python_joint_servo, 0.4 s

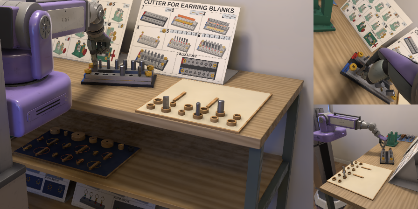R joints -11 83 18 9 -47 -15, 631 151 86, -1 -1 -100, 93 37 -1, 0, tips 15 37 122, 16 62 122, 7 33 74, -8 28 67, -16 30 59. Torso joints 702. Base. Camera -864 -854 626, 83 42 -37, 45 -89 1
arm.servo_j([-0.195, 1.443, 0.018, 0.151, -0.823, -0.255])
arm.gripper.move(0.000)
arm.move_thumb(0.015, 0.037, 0.122)
arm.move_index(0.016, 0.062, 0.122)
arm.move_middle(0.007, 0.033, 0.074)
arm.move_ring(-0.008, 0.028, 0.067)
arm.move_little(-0.016, 0.030, 0.059)
torso.move(0.702)
base.move(0.000, 0.000, 0.000)

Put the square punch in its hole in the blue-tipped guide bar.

arm.servo_j([-0.196, 1.433, 0.018, 0.134, -0.799, -0.227])
arm.move_thumb(0.016, 0.045, 0.119)
arm.move_index(0.017, 0.055, 0.121)
arm.move_middle(0.007, 0.032, 0.074)
arm.move_ring(-0.008, 0.028, 0.066)
arm.move_little(-0.016, 0.031, 0.060)
